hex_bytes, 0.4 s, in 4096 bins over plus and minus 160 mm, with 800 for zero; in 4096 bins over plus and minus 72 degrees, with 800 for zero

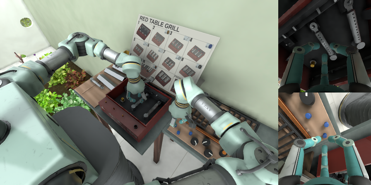R 143 620 328, 0 100 -1, -98 0 18, 23, tips 0 -20 146, 17 10 147, -17 9 146. L -46 619 473, 5 100 -1, 73 -5 -68, 32, tips 0 25 147, 21 -12 147, -21 -12 146. Base. Camera 676, -5 77 64, 100 7 0

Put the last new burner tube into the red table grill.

8027FC801800800800D6280080080080080080080080080077563C5E28078106D8C05800800800800800800800800800800800800
